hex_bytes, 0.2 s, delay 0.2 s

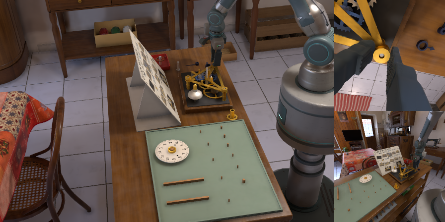R 175 1145 1862, -2 99 10, -15 -10 98, 24. Base. Camera 1242, -3 61 79, 100 5 0

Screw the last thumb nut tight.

80B8068007FC810782900800800800
